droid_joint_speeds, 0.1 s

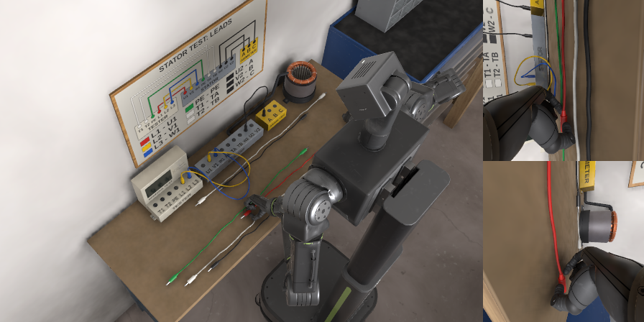R joints -16 69 -49 111 -33 -65 69, 290 -438 853, 9 -68 -73, 99 14 0, 11, tips 15 23 90, 14 55 91, 6 37 62, -9 34 55, -18 33 50. L joints -23 19 -40 112 -56 -63 22, 311 157 852, 28 63 -72, -91 41 0, 8, tips 14 -24 90, 15 -54 91, 6 -36 62, -8 -34 55, -18 -33 50. Torso joints 878. Base. Camera -180 704 2383, 37 -38 -85, -72 -70 1

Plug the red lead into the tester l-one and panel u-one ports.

[0.00, 0.01, 0.00, 0.00, 0.01, 0.00, 0.00, 0.86, 0.000, 0.000, 0.000, 0.000, 0.000, 0.000, 0.000, 0.000, 0.000, 0.000, 0.000, 0.000, 0.000, 0.000, 0.000, 0.01, -0.03, -0.01, -0.04, -0.02, 0.01, 0.01, 0.89, 0.000, 0.000, 0.000, 0.000, 0.000, 0.000, 0.000, 0.000, 0.000, 0.000, 0.000, 0.000, 0.000, 0.000, 0.000, -0.002, 0.000, 0.000, 0.00]
